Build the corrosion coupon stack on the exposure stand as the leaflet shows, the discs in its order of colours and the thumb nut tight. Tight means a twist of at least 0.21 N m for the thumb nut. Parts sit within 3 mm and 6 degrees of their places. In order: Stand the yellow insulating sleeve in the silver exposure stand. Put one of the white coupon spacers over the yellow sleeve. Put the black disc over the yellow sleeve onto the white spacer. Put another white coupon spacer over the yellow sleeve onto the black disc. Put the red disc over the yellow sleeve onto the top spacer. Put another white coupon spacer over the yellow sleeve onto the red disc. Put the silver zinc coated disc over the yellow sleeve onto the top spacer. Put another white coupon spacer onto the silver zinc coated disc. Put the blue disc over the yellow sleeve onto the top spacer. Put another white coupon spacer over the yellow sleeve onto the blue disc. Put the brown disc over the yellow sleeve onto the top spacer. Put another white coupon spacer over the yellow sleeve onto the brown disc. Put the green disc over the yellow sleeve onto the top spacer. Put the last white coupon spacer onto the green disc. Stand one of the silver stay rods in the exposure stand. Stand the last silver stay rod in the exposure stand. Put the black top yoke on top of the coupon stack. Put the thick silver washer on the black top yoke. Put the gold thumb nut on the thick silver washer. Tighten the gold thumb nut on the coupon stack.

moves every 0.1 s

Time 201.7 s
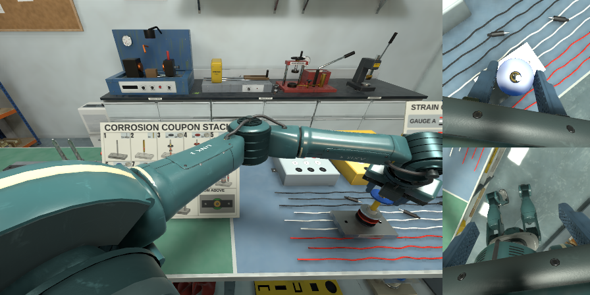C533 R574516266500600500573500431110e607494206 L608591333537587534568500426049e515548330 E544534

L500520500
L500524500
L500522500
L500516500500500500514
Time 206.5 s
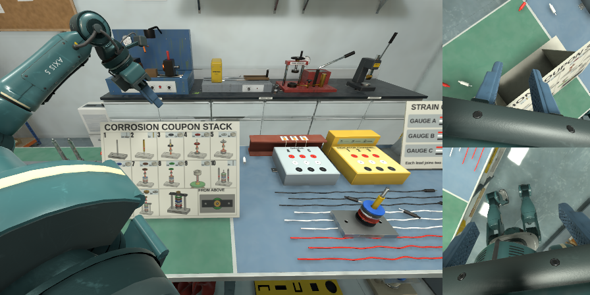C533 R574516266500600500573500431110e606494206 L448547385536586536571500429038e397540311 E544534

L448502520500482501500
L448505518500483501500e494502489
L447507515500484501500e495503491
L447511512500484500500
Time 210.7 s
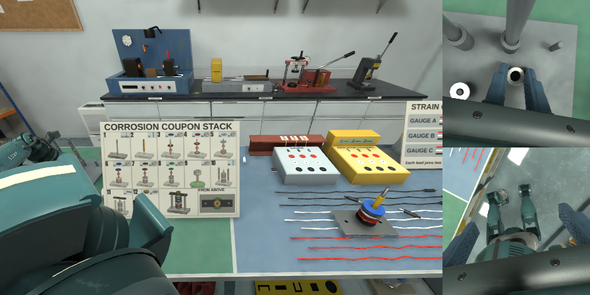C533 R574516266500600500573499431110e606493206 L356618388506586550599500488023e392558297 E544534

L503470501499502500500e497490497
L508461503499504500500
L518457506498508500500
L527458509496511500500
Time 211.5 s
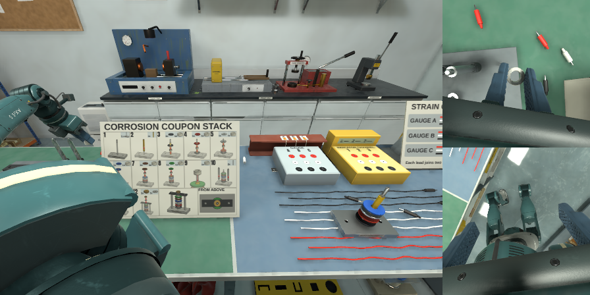C533 R574515266500600500573499431110e606493206 L377588396512591540596500472023e392545303 E544534

L546487522496496501500e509492521
L546488521496497502500e512494523
L547488520496497501500
L548489518496497501500
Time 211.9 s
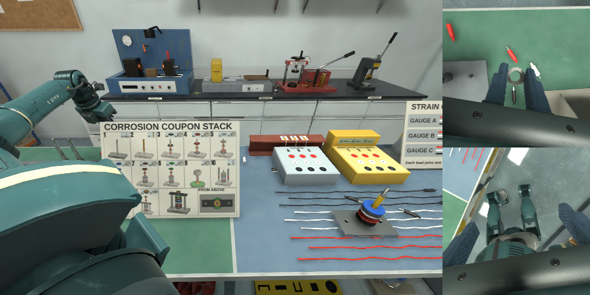C533 R574515266500600500573499431110e606493206 L398582406508593535597500478023e397542313 E544534

L549491515496498501500
L550491513497498501500
L552493509497499501500
L552495506
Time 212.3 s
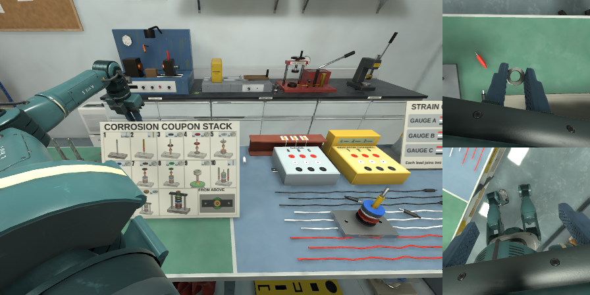C533 R574515266500600500573499431110e606493206 L420578412506595530598500480023e405540323 E544534

L553496504498501500500
L553497501
L553497499499502500500
L553498497499502500500
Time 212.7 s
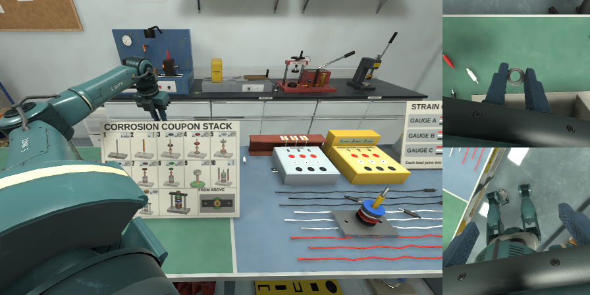C533 R574515266500600500573499431110e606493206 L444577413506596528598500479023e412540330 E544534

L554499497499502500500
L554499497499502500500
Re500500501 L553499497499502500500e524496516
L553499497500503500500
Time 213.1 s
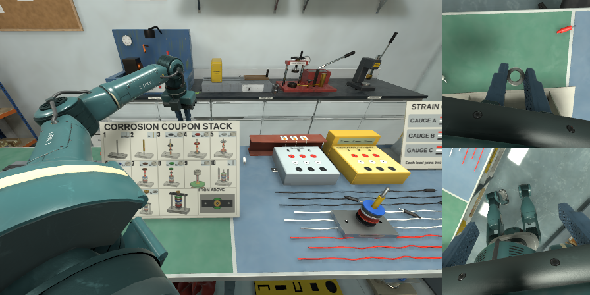C533 R574515266500600500573499431110e606493206 L468576411506596526597500476023e422539337 E544534

L553498497500503500500
L553499497499502500500
L553499497499502500500
L553499495500503500500
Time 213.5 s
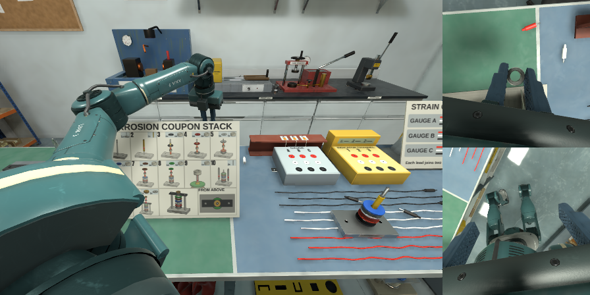C533 R574516266500600500573499431110e606494206 L492576410507597524596500472023e436538344 E544534

L553498492501503500500
L553498489501503499500
L552499487501504499500
L551500485501505500500e532495504
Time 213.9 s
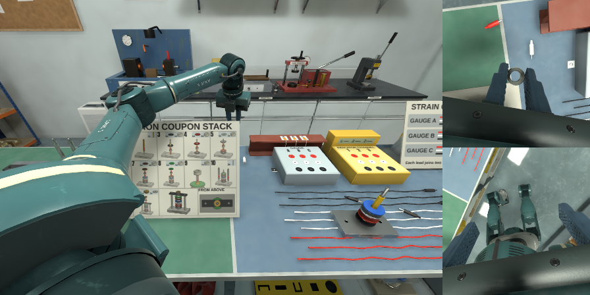C533 R574516266500600500573499431110e606494206 L515575406509596525594500467023e451538348 E544534

L551499481502506499500
L549498478502506499500
L548499476502506499500
L547500474503506498500
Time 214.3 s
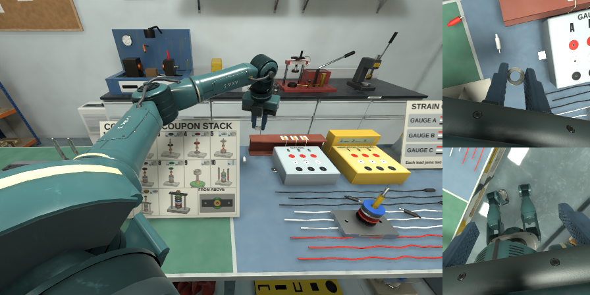C533 R574515266500600500573500431110e606493206 L538574396512596527591500459023e465536349 E544534

L545500471503507498500
L543500468503508498500
L542500466504508498500
L541500465504508497500
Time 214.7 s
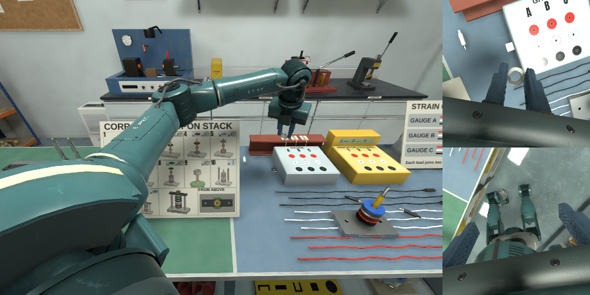C533 R574515266500600500573499431110e606493206 L557574383518594530586500449023e476536348 E544534

L540500463503508497500
L538500463503509497500
L538500462504509497500
L539501462504508496500
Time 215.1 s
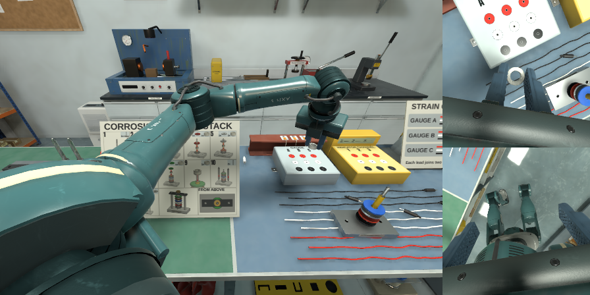C533 R574515266500600500573499431110e606493206 L575574366526591533578500438023e487536346 E544534

L539501462503508496500
L538501462503508497500
L538503462503507497500
L537505462502506498500e531498483
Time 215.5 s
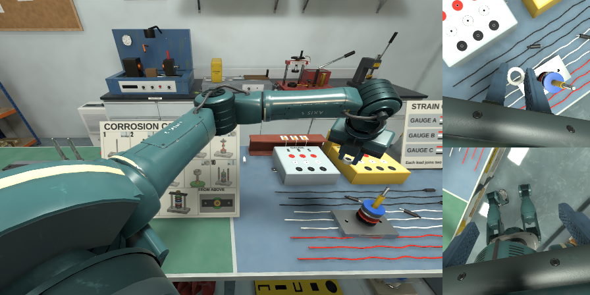C533 R574515266500600500573499431110e606493206 L592575349534588534571500429023e500537340 E544534

L536507463502504498500
L532508467
L524508475500501499500
L516505483
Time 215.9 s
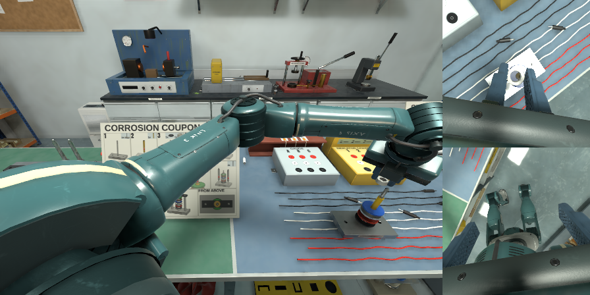C533 R574516266500600500573500431110e607494206 L606579335537587534568500427023e513538332 E544534

L507503492
hold
L500500500
hold
L500501500
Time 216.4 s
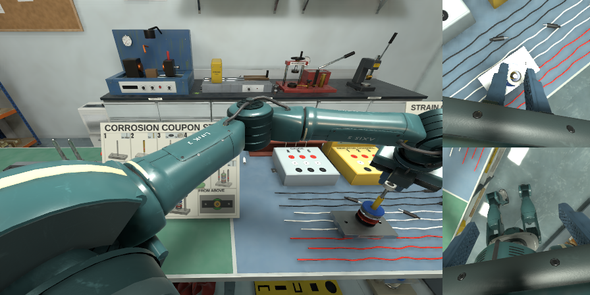C533 R574516266500600500573500431110e607494206 L608580333537587533568499426023e515539330 E544534

L500506500
L501513499
L501519499
L500522500
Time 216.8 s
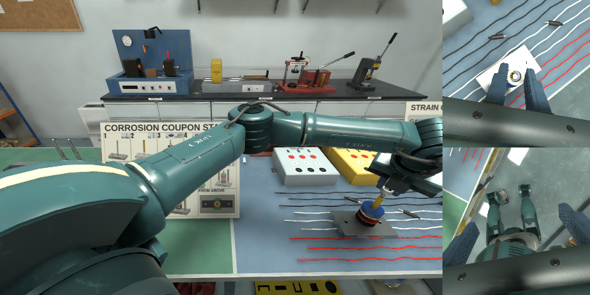C533 R574516266500600500573500431110e607494206 L609585333537587534568500426023e515541330 E544534

L499519500
L500515500
L500518500
L500522499
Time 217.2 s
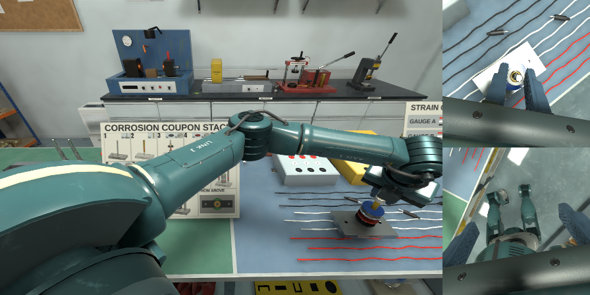C533 R574516266500600500573500431110e607494206 L608594333537587534568500426023e515545330 E544534

L500521499
L500516500501500500515
L500508500500500500513
hold
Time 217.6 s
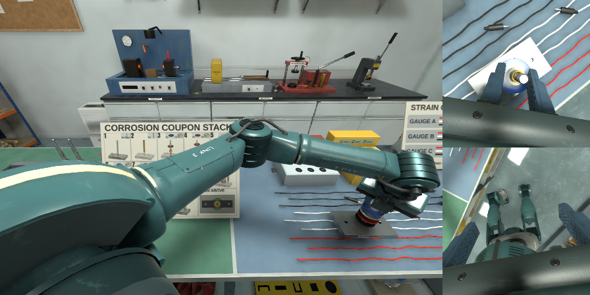C533 R574516266500600500573500431110e607494206 L609600332537587534568500426034e515549330 E544534

hold
hold
hold
L500492501
L500481501
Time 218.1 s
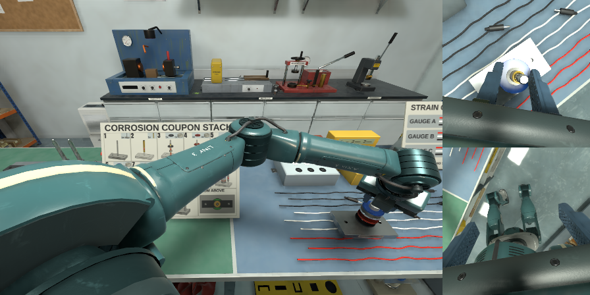C533 R574516266500600500573500431110e607494206 L608598333537587534568500427036e515548330 E544534

L500466500
L499458501
L494460507
L486469515500499501500
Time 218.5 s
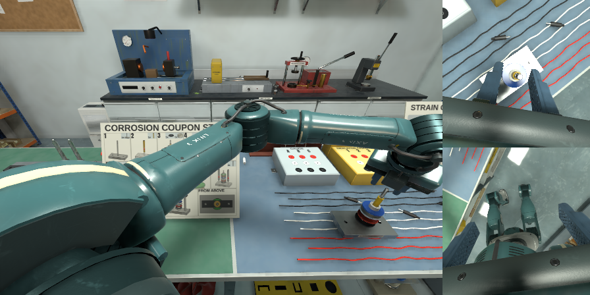C533 R574516266500600500573500431110e607494206 L606581335537587534568500427036e513540331 E544534

L477481526500498501500
L469491535500497501500
L465496539499497501500
L464498540499497500500
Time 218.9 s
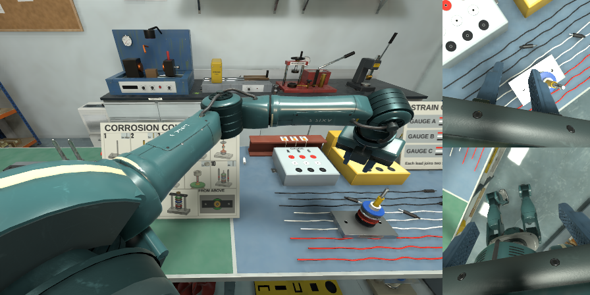C533 R574516266500600500573500431110e607494206 L592577350535587535571500429036e502538340 E544534

L463499540499497500500
L463499540499497501500
L463498540499497501500
L463498540500497501500
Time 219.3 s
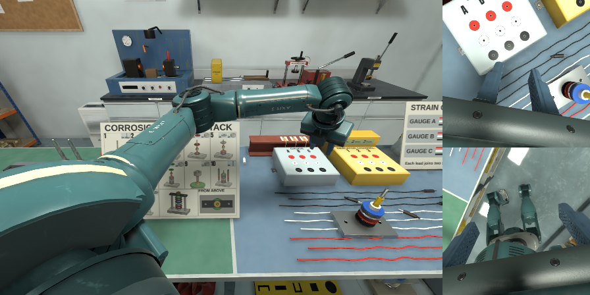C533 R574516266500600500573500431110e607494206 L576576368533588535574499433036e485539346 E544534

L463498540500497501500
L464498540499497501500
L463498540499496501500
L462498539500496501500
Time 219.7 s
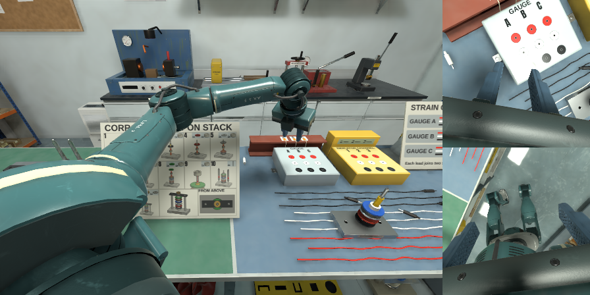C533 R574516266500600500573500431110e607494206 L559575385530588536577500437036e472539349 E544534

L460498538500495501500
L458499535499493500528
L455499533500491500500e473498500
L454500530500490501500e472497498
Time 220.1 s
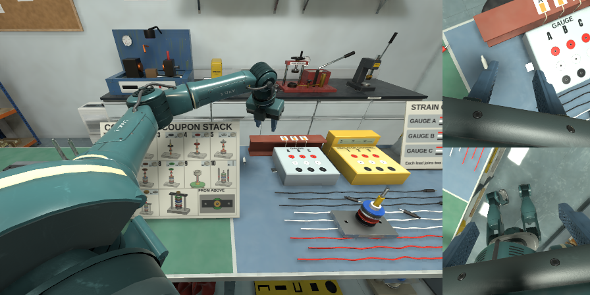C533 R574516266500600500573500431110e607493206 L540574401525589539584500446053e460538349 E544534

L455499525500489500500
L458500521500488500500
L468500515500490500500
L478501509500493500500
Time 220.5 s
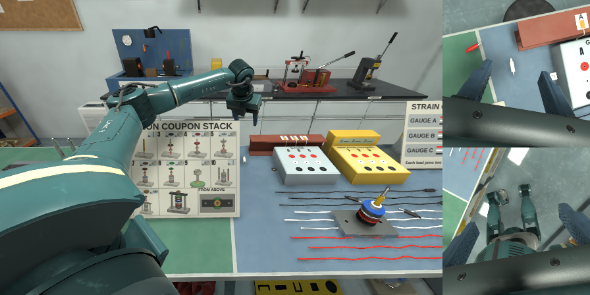C533 R574515266500600500573500431110e606493206 L523574409519589542592499460064e450538348 E544534

L479501507501494501500
L474501508501494501500
L463501511500493500500
L453501512500493500500
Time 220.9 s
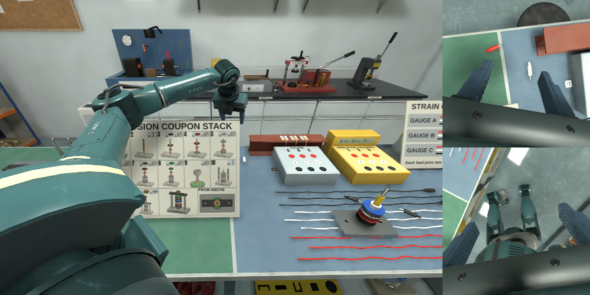C533 R574515266500600500573500431110e606493206 L509574413514589544595500469064e442539347 E544534

L448501510500496500500
L447502507500500500500
L447502504500504500500
L448502501500508500500
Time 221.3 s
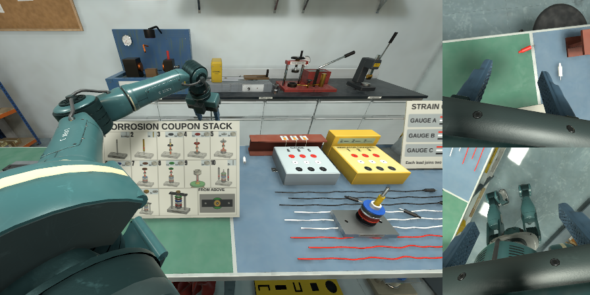C533 R574515266500600500573500431110e606494206 L486575415515588544594500467064e427540340 E544534

L448502498500513500500
L448502496500516500500
L447502495499516499500
L448502495499517499500
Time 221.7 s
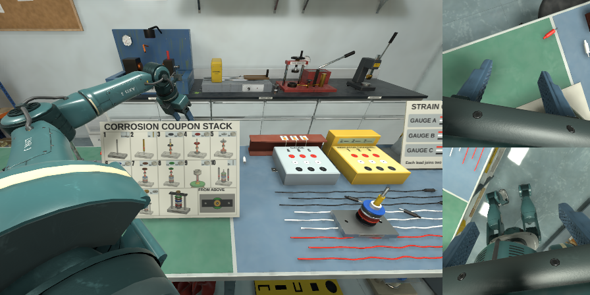C533 R574515266500600500573500431110e606494206 L462576413526588539584499446064e411540330 E544534

L448502494500518500500
L448502494500517500500
L448502494500517500500
L448502494500517500500
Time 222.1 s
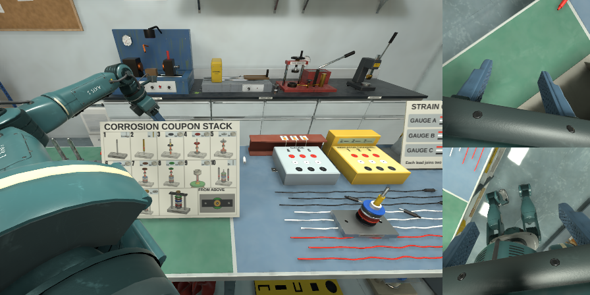C533 R574515266500600500573500431110e606494206 L439577411535588532567500426064e404540321 E544534

L448504492500515500500
L448505491500513500500e495503495
Re500501500 L449508488500509500500e495505494
L449511485500505500500
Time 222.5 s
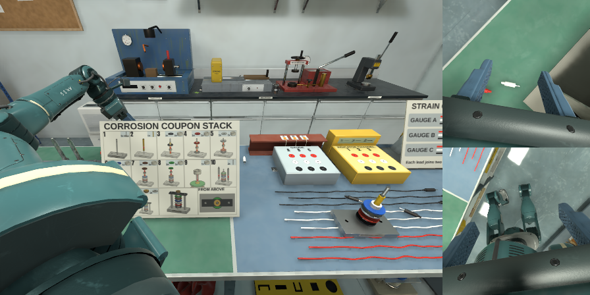C533 R574515266500600500573500431110e606494206 L416580406540588526554500416064e401541318 E544534

L451514482500501500500
L453516480500497500500
L455518478500493500500
Re501500500 L457521475500489500500e484507472
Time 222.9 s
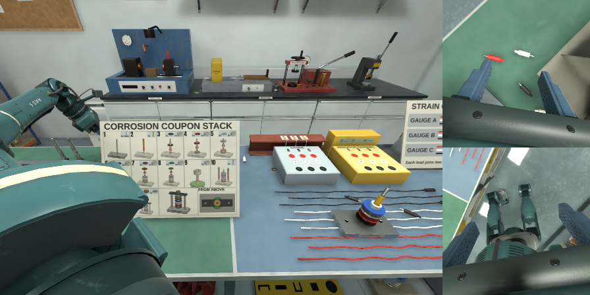C533 R574515266500600500573500431110e606494206 L395588396539588529560500420064e396541310 E544534

L459523473501485500500e483510466
L461524472501483500500
L461524471501483500500
L461523471500484499500
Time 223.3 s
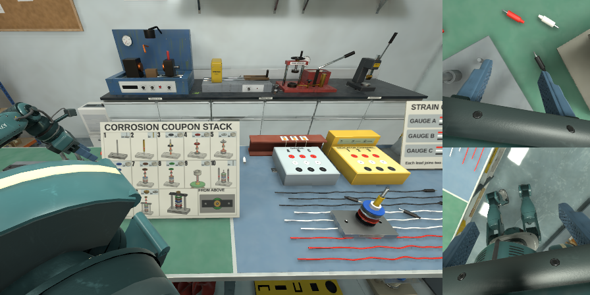C533 R574516266500600500573500431110e607494206 L377599384531587539578500437064e389545295 E544534

L460522470500486499500
L460520470500490500500e497512477
L462517470500493500500
L465515472500495500500
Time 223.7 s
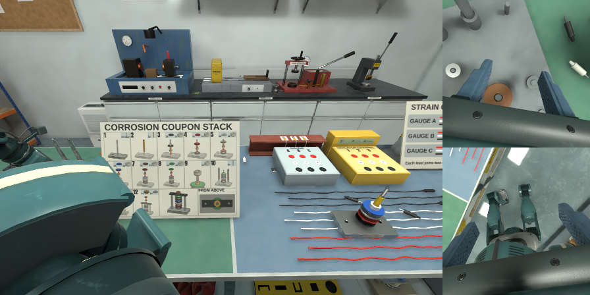C533 R574516266500600500573500431110e607494206 L360608370526587543586499449064e388550285 E544534

L473511478
L482507485
L491503493
hold
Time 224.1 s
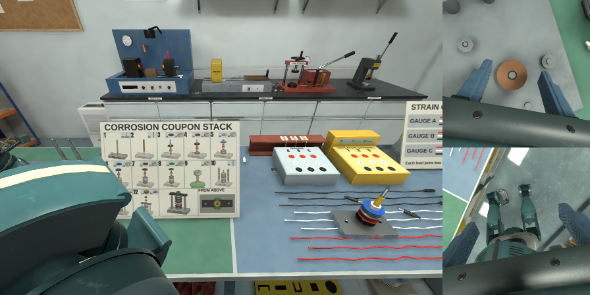C533 R574516266500600500573500431110e607494206 L354611364525587543587500450064e387552284 E544534

hold
L500505501
L499510501
L499514501
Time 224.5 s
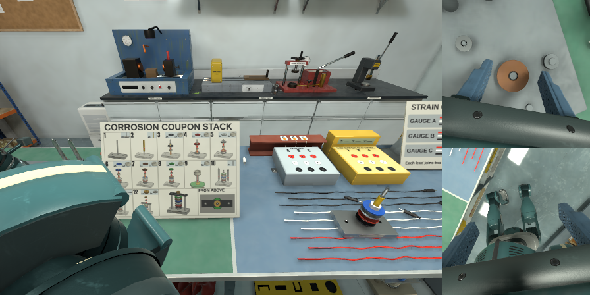C533 R574516266500600500573500431110e607494206 L353614365525587543587500450064e388553284 E544534

L499517501
L500515501
L500511500
L500506500
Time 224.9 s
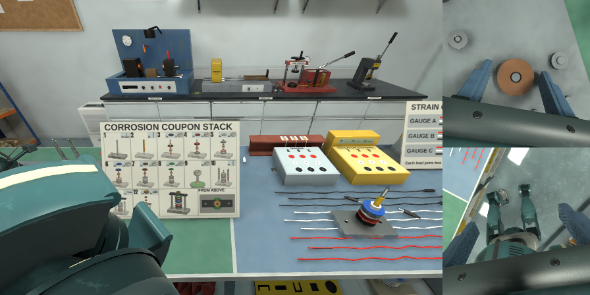C533 R574516266500600500573500431110e607494206 L353619365525587543587500450064e389556286 E544534

hold
hold
L500500499500500500476
hold
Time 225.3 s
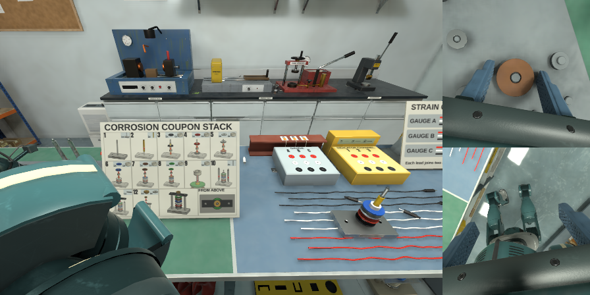C533 R574516266500600500573500431110e607494206 L353620365525587543587500450054e389556286 E544534

hold
hold
hold
hold
L500491501
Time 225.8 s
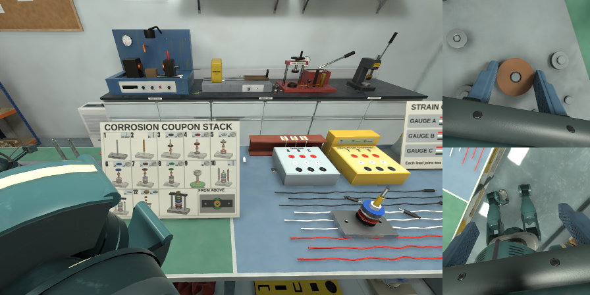C533 R574516266500600500573500431110e607494206 L353619365525587543587500450049e389556286 E544534

L500480501
L503468502500502500500
L508459505500504500500
L516456512500510500500
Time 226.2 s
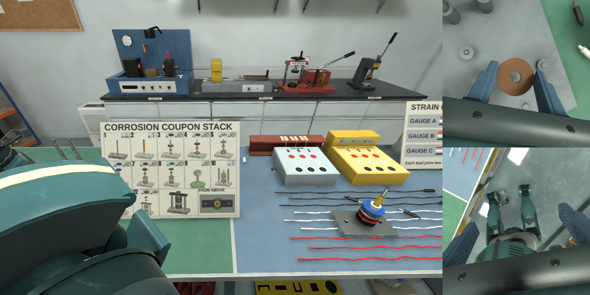C533 R574516266500600500573499431110e607494207 L356604367527587542584500446049e387549285 E544534

L524458518500515500500
L532463523500517500500e503487522
L538469525500518500500
L541476527500517499500
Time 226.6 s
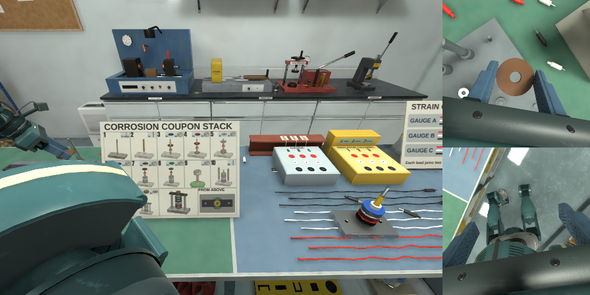C533 R574515266500600500573500431110e607494207 L370588377536587533567500426049e389542293 E544534

L543481528500517499500
L545484528500517499500
L545484527500516499500
L545484527500515500500
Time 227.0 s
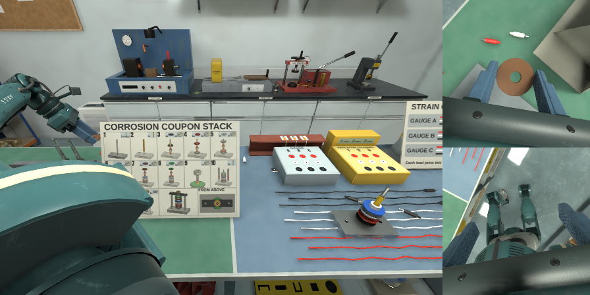C533 R574515266500600500573499431110e607494206 L390580389544587523547500412049e394539306 E544534

L545484526501514500500
L547485524501512500500
L548486522500510500500
L549487519500507500500
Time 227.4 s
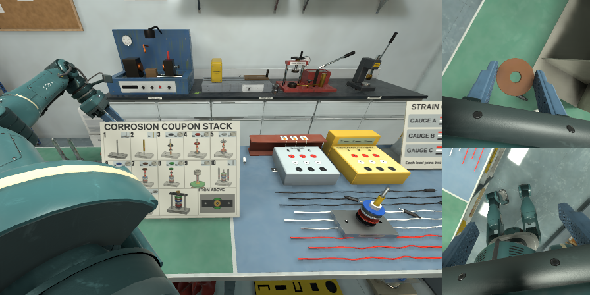C533 R574515266500600500573499431110e607494207 L411574400548587515530500405049e401538318 E544534

L550488516500503501500
L552489512500500501500
L553490509500497501500
L553491506500494501500
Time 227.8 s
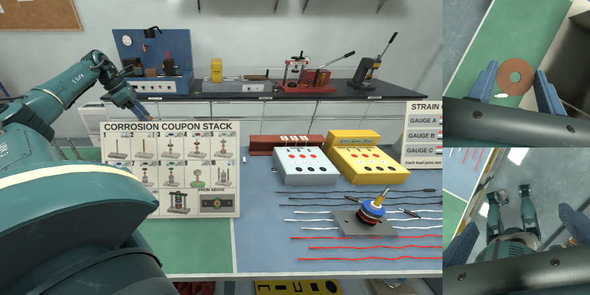C533 R574515266500600500573499431110e607494206 L434569405545588516532500405049e405539323 E544534

L553492503499491502500
L553494499499488502500
L553495497500485502500
L552495496499484502500
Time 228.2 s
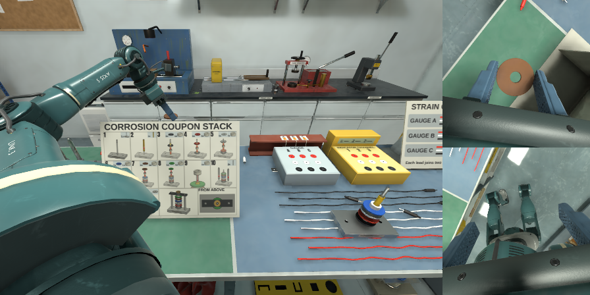C533 R574515266500600500573499431110e607494207 L458566405539589523550501413049e408539326 E544534

L552495496499484502500
L553495495499483502500
Re500500501 L553495495499483502500e524500520
L553495494498484501500
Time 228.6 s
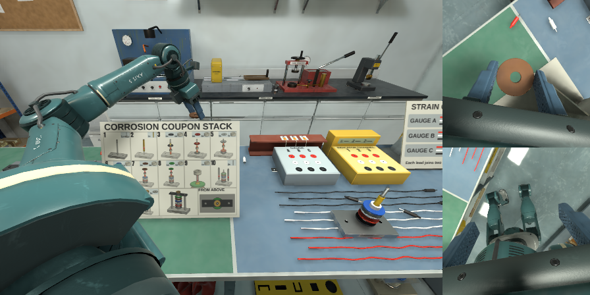C533 R574515266500600500573499431110e607494207 L482564403529591529570500428049e416540334 E544534

L552495494499484501500
L552498492499485502500
L552497490499487501500
L552498487499489500500
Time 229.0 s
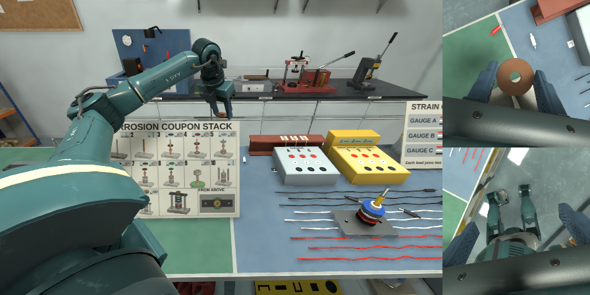C533 R574516266500600500573499431110e607494207 L505563399521592533583500445049e432540343 E544534

L552499485499490500500
L551500483499492500500
L551501481500495500500
L550502479501497500500
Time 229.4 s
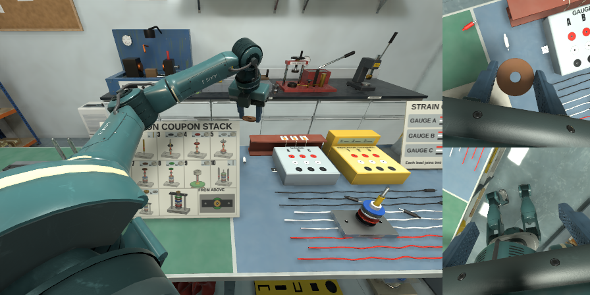C533 R574516266500600500573499431110e607494207 L528563391518592534589500454049e450539348 E544534

L549503476
L548504474501501499500
L547505472502503499500
L546506470502505499500
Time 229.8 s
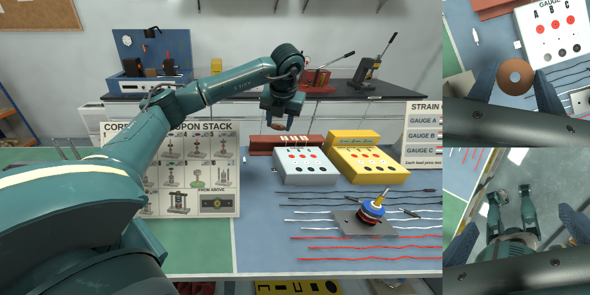C533 R574516266500600500573499431110e607494207 L550565379519592535588500452049e467539349 E544534

L545507468502506498500e531500497
L543508467502508498500e529501496
L543508466503509498500
L543509465502510498500
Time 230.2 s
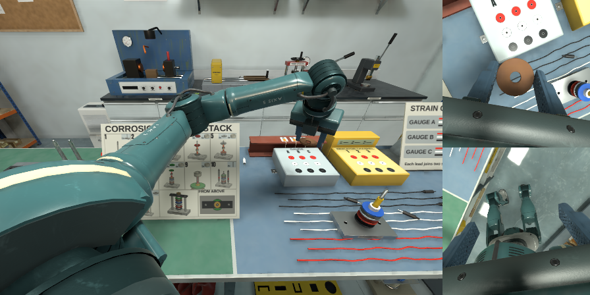C533 R574517266500600500573500431110e607494206 L569570364526590536581500442049e481541347 E544534

L543509465502510498500
L542509465502510497500
L542509465502509497500
L542510465502507498500
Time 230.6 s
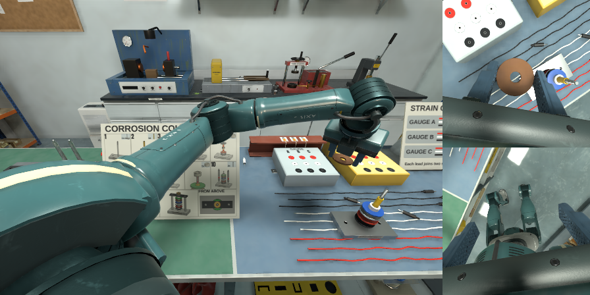C533 R574517266500600500573499431110e607494206 L589574349533588534572500431049e496543342 E544534

L541513466502506498500
L539515467501505498500
L535515471501503499500
L526513478
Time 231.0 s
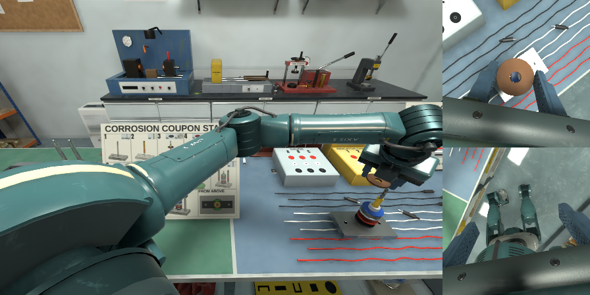C533 R574517266500600500573499431110e607494206 L605581335536587534568501426049e511545333 E544534

L517509485
L508504493
L502501498
L500500500
L500500500
